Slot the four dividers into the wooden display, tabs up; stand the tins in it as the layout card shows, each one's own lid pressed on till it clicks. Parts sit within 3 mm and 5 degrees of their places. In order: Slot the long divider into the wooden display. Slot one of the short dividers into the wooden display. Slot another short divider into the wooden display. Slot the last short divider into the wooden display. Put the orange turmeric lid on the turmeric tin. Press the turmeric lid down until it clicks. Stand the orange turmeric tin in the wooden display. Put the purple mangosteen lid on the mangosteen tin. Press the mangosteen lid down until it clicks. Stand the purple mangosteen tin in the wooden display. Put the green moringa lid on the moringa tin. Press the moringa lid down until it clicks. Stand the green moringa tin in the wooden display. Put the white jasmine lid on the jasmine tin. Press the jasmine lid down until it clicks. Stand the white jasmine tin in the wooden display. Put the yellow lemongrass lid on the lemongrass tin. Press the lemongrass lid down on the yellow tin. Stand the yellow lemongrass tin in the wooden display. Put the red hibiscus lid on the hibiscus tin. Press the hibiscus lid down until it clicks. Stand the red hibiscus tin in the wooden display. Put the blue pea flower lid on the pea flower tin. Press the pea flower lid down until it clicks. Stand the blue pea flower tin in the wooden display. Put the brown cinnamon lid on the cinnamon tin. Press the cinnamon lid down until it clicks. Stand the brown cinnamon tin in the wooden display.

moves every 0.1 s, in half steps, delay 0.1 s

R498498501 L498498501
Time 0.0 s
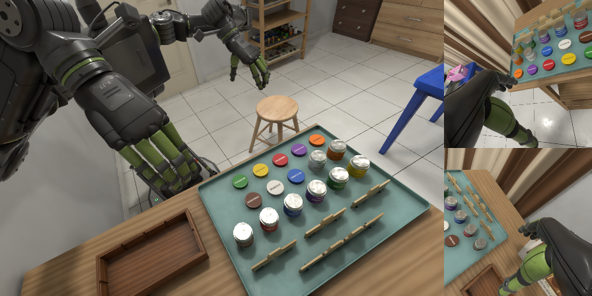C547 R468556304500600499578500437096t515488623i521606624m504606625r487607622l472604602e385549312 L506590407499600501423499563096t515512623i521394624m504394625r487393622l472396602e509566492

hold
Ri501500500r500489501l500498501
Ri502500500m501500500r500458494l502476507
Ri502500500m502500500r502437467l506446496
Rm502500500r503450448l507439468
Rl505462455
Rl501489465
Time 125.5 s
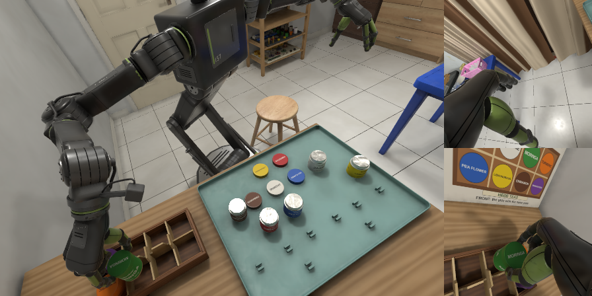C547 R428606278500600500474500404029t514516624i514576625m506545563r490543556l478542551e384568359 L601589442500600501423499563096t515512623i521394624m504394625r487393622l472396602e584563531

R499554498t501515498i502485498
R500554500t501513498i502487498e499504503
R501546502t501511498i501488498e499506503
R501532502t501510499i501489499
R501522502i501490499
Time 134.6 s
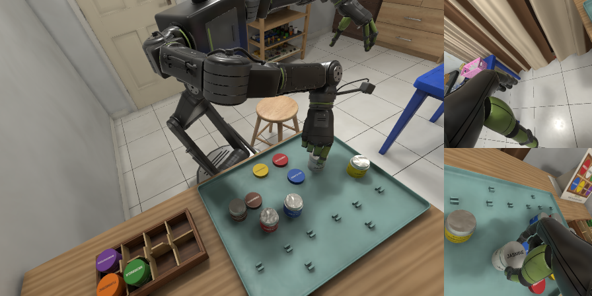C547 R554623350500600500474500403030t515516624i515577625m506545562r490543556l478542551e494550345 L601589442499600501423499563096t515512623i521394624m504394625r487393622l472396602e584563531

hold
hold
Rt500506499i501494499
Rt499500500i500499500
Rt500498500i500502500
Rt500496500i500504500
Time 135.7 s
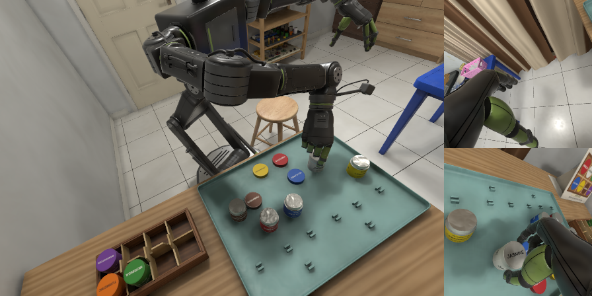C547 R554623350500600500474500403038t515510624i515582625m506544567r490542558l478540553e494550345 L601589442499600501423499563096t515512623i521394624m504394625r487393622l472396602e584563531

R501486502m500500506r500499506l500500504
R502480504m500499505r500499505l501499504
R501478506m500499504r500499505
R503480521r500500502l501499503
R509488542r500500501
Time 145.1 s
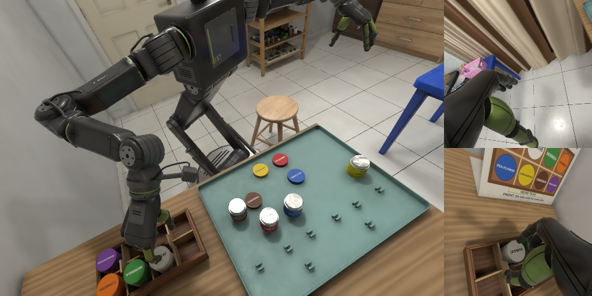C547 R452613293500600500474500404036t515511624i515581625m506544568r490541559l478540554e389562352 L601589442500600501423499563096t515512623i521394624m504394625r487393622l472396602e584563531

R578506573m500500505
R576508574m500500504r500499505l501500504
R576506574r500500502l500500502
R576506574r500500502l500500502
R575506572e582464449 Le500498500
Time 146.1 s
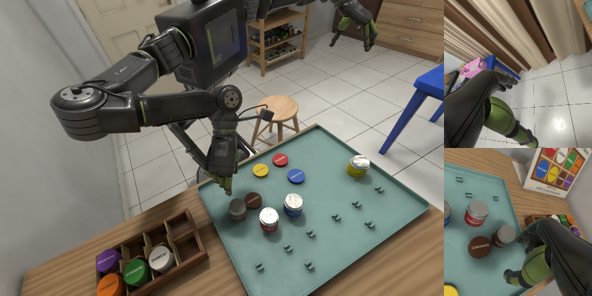C547 R491617331500600500474500403036t515511624i515582625m506544574r490540566l478539560e425548331 L601589442499600501423499563096t515512623i521394624m504394625r487393622l472396602e584563531

R575506572
R572506570
R557504559
R541502543e571496510
R519500522
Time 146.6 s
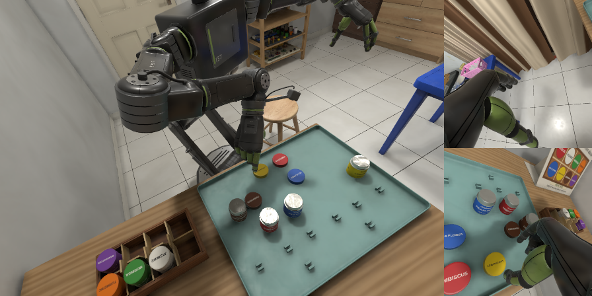C547 R510619349500600500474500404036t515511624i515582625m506544574r490540566l478539560e460546330 L601589442499600501423499563096t515512623i521394624m504394625r487393622l472396602e584563531

hold
hold
R497498499
hold
hold
hold
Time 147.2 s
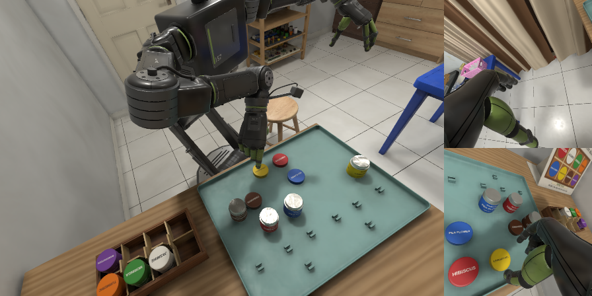C547 R511619350500600500474500403036t515511624i515582625m506544574r490540566l478539560e462546330 L601589442499600501423499563096t515512623i521394624m504394625r487393622l472396602e584563531

R496498497
hold
R496500500
hold
hold
R498522501t500498500i500502500
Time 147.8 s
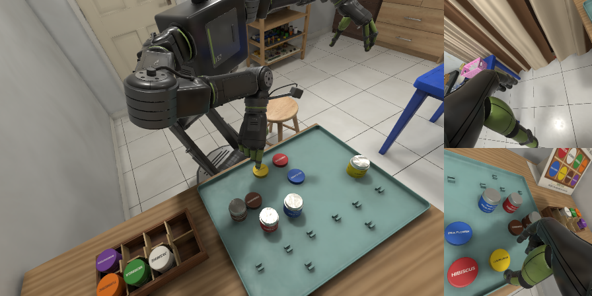C547 R510619350500600500474500403036t515511624i515582625m506544574r490540566l478539560e461546330 L601589442499600501423499563096t515512623i521394624m504394625r487393622l472396602e584563531

R499548503
R499560503
R498558501
R498546501
R498532501
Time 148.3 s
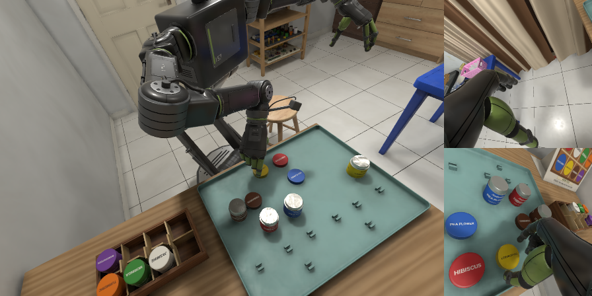C547 R511632350500600500474500403039t515510624i515584625m506544574r490540566l478539560e465554330 L601589442499600501423499563096t515512623i521394624m504394625r487393622l472396602e584563531

R498516501
hold
hold
Rt500506500i500495500
hold
Ri500495500
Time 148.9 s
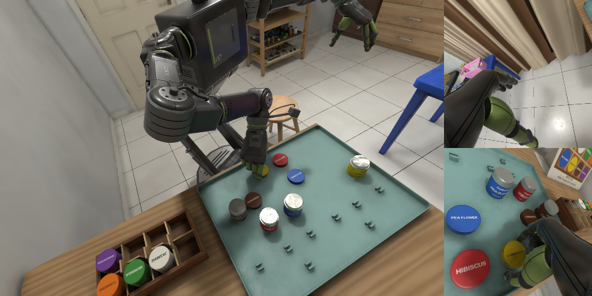C547 R511635350500600500474500403038t515511624i515583625m506544574r490540566l478539560e465555330 L601589442499600501423499563096t515512623i521394624m504394625r487393622l472396602e584563531

Rt500504500i500495500
Rt500499500i500499500
Rt500504500i500496500r500500499l501500499
Rt501509499i501492499m500500497r500500497l501500498
Rt501512499i501489499l501500497
R497494499m500500497r500500497
R497466499t501512498i501488498m500500497r500500497l501500497
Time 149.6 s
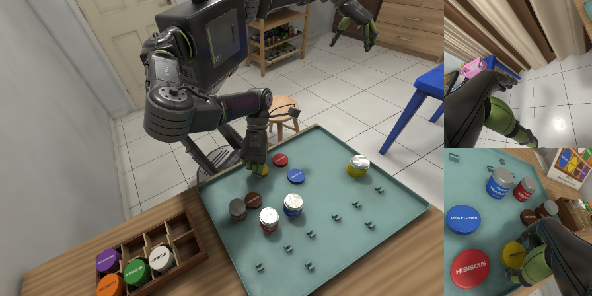C547 R511635350500600500474500403030t515516624i515577625m506544572r490540564l479539558e465555330 L601589442499600501423499563096t515512623i521394624m504394625r487393622l472396602e584563531

R500434500m500500497r500500497
R511414499m500500497r500500497l500500498
R528412498m500500497r500500497l500500498
R563442492
R596480487m500500497r500501497l500501498e570484521
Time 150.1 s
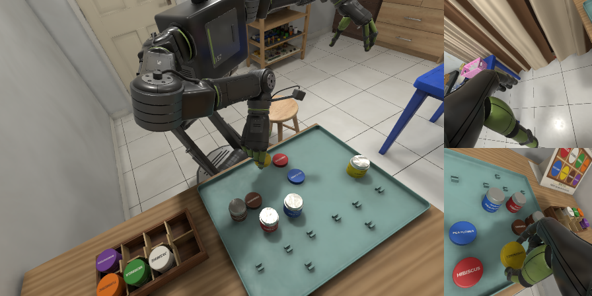C547 R515617350501600500474500403029t515516624i515577625m506544567r490540559l479539554e466545331 L601589442499600501423499563096t515512623i521394624m504394625r487393622l472396602e584563531

R610502484
R611506486
R609506487m500501498r500501499l500501499
R609504487
R610504484
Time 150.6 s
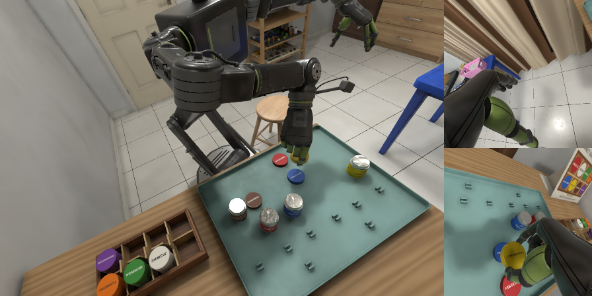C547 R545617346499600500474500404030t515516624i515577625m506545563r490541557l478541552e488547340 L601590442499600501423499563096t515512623i521394624m504394625r487393622l472396602e584563531

R610504484r499501499l500501499
R610506484
R607506486
R587504487
R564502489
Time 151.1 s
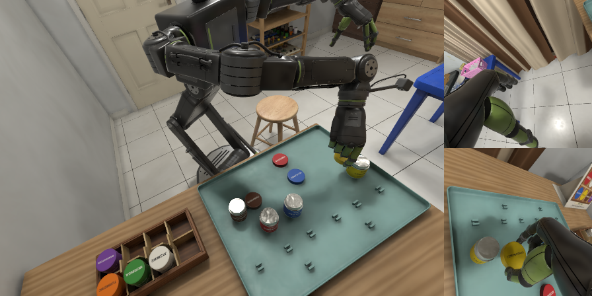C547 R574618343499600501474501404030t515516624i515577625m506545563r490542556l478542551e508553358 L601589442499600501423499563096t515512623i521394624m504394625r487393622l472396602e584563531

R532500493
hold
hold
hold
hold
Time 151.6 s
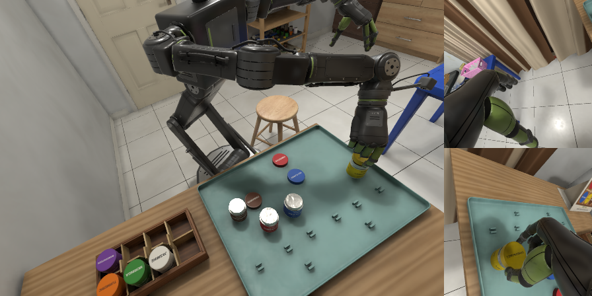C547 R580618342500600500474500403030t515516624i515577625m506545563r490542556l478542551e511554362 L601589442499600501423499563096t515512623i521394624m504394625r487393622l472396602e584563531

hold
R497504499
R497510499
R495512498
R492510497
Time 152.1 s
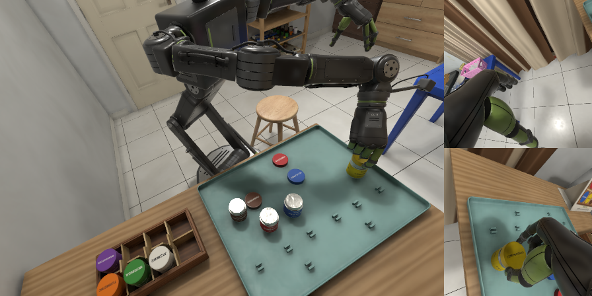C547 R580620342500600500474500403030t515516624i515577625m506545563r490542556l478542551e511556362 L601589442499600501423499563096t515512623i521394624m504394625r487393622l472396602e584563531

R494510496
R497510499
R498506501
hold
hold
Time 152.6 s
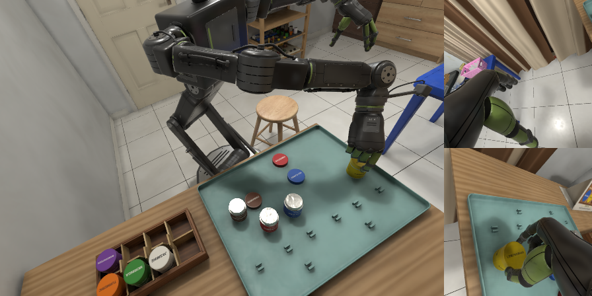C547 R580623341500600500474500403030t515516624i515577625m506545563r490542556l478542551e511557362 L601589442499600501423499563096t515512623i521394624m504394625r487393622l472396602e584563531

hold
hold
R496500500
R493500499
hold
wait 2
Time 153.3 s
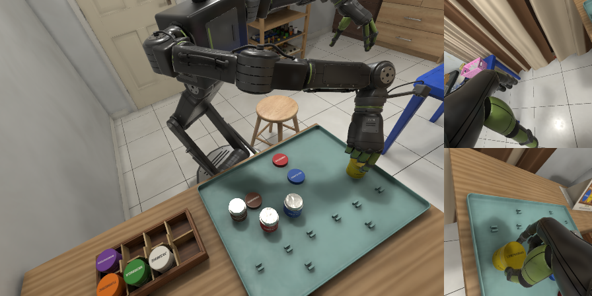C547 R580623341500600500474500403031t515515624i515577626m506545563r490542556l478542551e511557362 L601589442499600501423499563096t515512623i521394624m504394625r487393622l472396602e584563531

Rt500506500i501494500
Rt500501500i500500501
Rt500498500i500502500
Rt500496500i500504500
Rt500496500i500504499
Rm500500501r500500501
R498496501i500502500m500499505r500498503l500499501
Rm500498507r500498506l501498505
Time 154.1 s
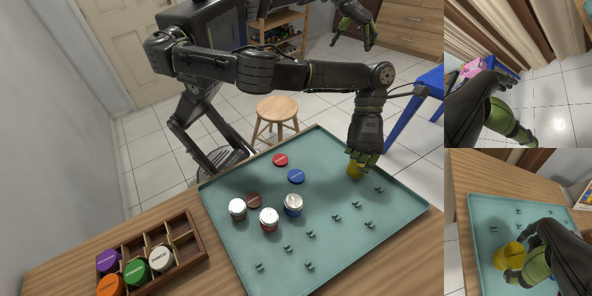C547 R580623341500600500474500403038t515511624i515582625m506545564r490542557l478542551e511557362 L601589442499600501423499563096t515512623i521394624m504394625r487393622l472396602e584563531

R498494501m500498508r500499504l500499504
R498486501m500500506r500500503l501499506
R498480505m500501504r500500502
R500476509l501499504
R503480521m500500501r500500502l500500502
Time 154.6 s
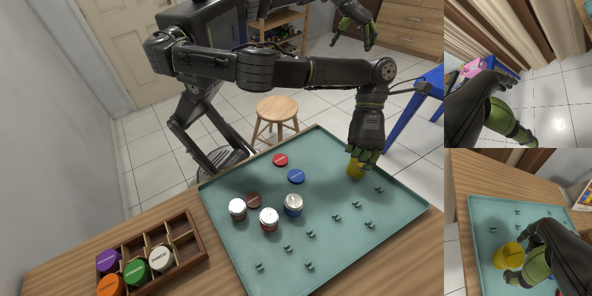C547 R580620342500600500474500403038t515511624i515583625m506544573r490540563l479539558e511555362 L601589442499600501423499563096t515512623i521394624m504394625r487393622l472396602e584563531

R508488540m500500501r500500502e513512518 Le500498500
R510498544r500500502e515524522
R505508529r500500502e510526515 Le501506497
R501516511e504528509
R497524504e503530507
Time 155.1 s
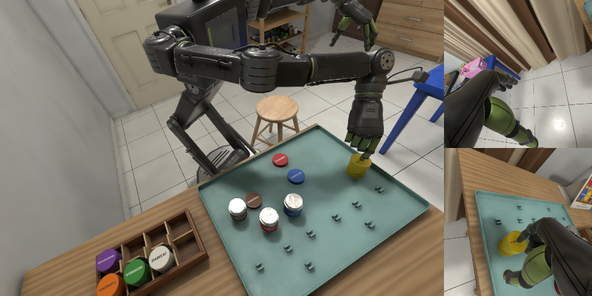C547 R582620350500600499474499404038t515511624i515583625m506544574r490540566l478539559e513559365 L601590442499600501423499563096t515512623i521394624m504394625r487393622l472396602e584563531

R496528502e503528507
Re499522503
R496518500
R496498500
R493490486
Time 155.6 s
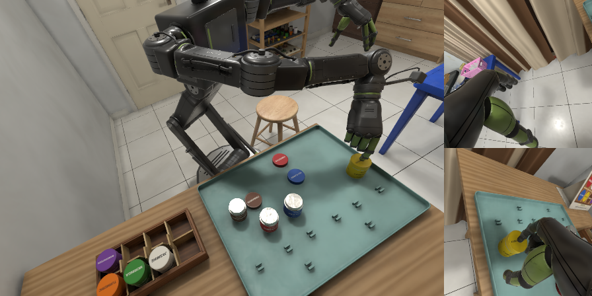C547 R582620350500600497474498404038t515511624i515584625m506544574r490540566l478539559e513561366 L601589443499600501423499563096t515512623i521394624m504394625r487393622l472396602e584564530

R485490460
R482494453
R483502466
R492512484
R496522495
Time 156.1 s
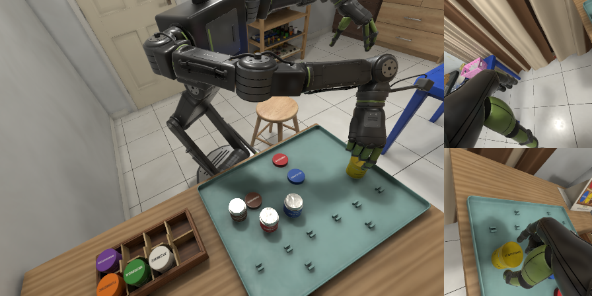C547 R580620342500600500474500403038t515511624i515583625m506544574r490540566l478539559e510561361 L601589442499600501423499563096t515512623i521394624m504394625r487393622l472396602e584563531

R497520499
R498510501
hold
hold
hold
hold
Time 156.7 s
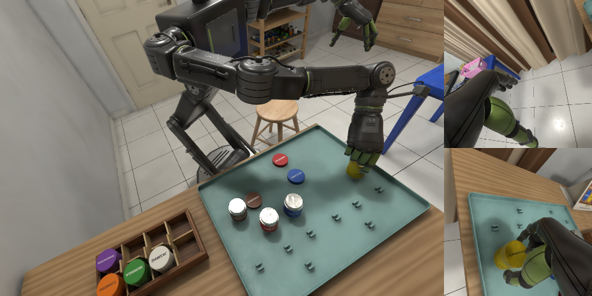C547 R580623342500600500474500403038t515511624i515583625m506544574r490540566l478539559e510562361 L601589442499600501423499563096t515512623i521394624m504394625r487393622l472396602e584563531

hold
R497496499
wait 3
Rt500505500i500495500
hold
Rt500505500i500495500
Rt500504500i500495500
Rt499500500i500499500
Rt501508499i501491499m500500499r500500499l501500499
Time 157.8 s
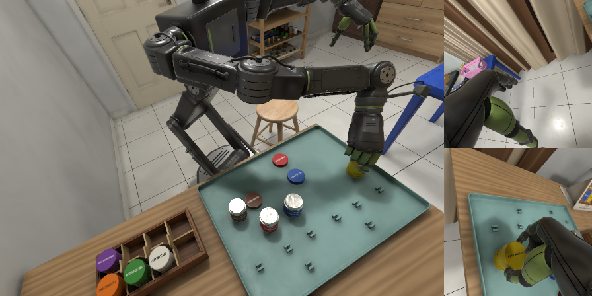C547 R580623341500600500474500403031t515515624i515578626m506544574r490540566l478539559e510562361 L601589442499600501423499563096t515512623i521394624m504394625r487393622l472396602e584563531

Rt501517498i501484497m500500497r500500497l501500497
Rt502522496i502479495
R496486500m500500497r500500497
R497464499t502523495i503478495m500500497r500500497l501500498
R497436499t501523495m500500497l501501498
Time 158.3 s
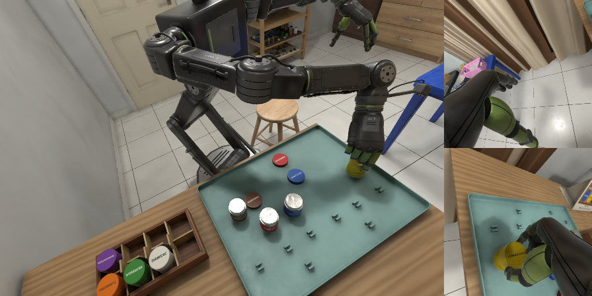C547 R580620341500600500474500403029t516516624i515576625m506544570r490540562l479540556e510561361 L601589442499600501423499563096t515512623i521394624m504394625r487393622l472396602e584563531

R496412500m500500497r500500497l500500498
R474414493m500500497l500500498
R438436483m500500497r500501497l500500498
R406464472e423466424
R391486468m500500497r500501498l500501498e411462426
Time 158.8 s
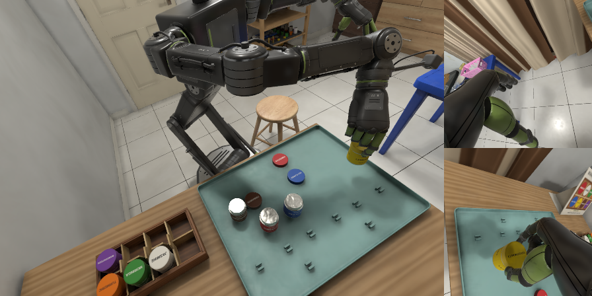C547 R569603338500600500474500403028t515517624i516576625m506544566r490541558l479540553e499549349 L601589442499600501423499563096t515512623i521394624m504394625r487393622l472396602e584563531

R387498468e409468435
R388502470e408464447
R388502470m500501499r500501499l500501499
R387502468
R387500468
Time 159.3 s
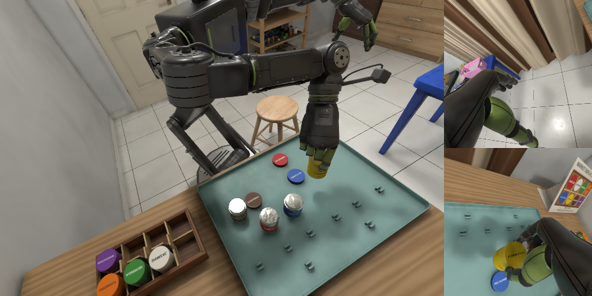C547 R543603330501600500474500403029t515517624i516576625m506544563r490542556l478541551e478542336 L601589442499600501423499563096t515512623i521394624m504394625r487393622l472396602e584563531

R387500468r499502499
R389502469
R389502469
R388500470
R390500471
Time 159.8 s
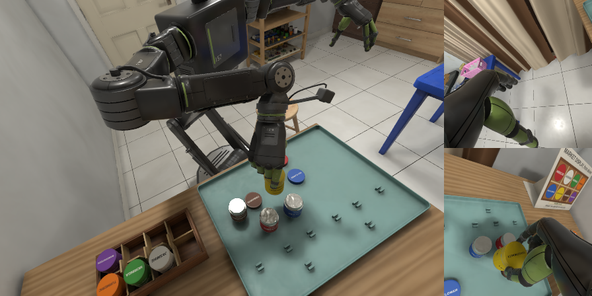C547 R510604321500600500474500403029t515517624i516576625m506545563r489543555l478542551e442544329 L601589442499600501423499563096t515512623i521394624m504394625r487393622l472396602e584563531

R390500471
R391500468
R391500468
R390500471
R390500471
